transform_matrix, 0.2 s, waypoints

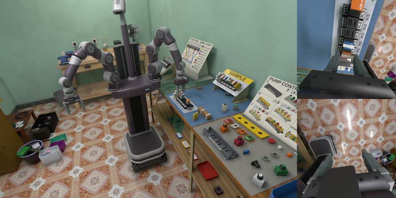R 240 -496 140, 0 0 -100, 0 -100 0, 94. L 263 329 86, 1 -1 -100, -1 -100 1, 43. Base. Camera 1386 -256 776, -83 22 -51, 31 94 -10
right matrix: 1.000 0.000 -0.002 0.240 0.000 -1.000 0.001 -0.496 -0.002 -0.001 -1.000 0.140; gripper: 0.094
left matrix: 1.000 -0.012 0.013 0.263 -0.012 -1.000 -0.009 0.329 0.013 0.009 -1.000 0.086; gripper: 0.043
base: 0.000 0.000 0.000

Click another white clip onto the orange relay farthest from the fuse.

right matrix: 1.000 0.000 -0.001 0.240 0.000 -1.000 0.001 -0.497 -0.001 -0.001 -1.000 0.140
left matrix: 1.000 -0.011 0.012 0.276 -0.011 -1.000 -0.010 0.332 0.012 0.010 -1.000 0.119
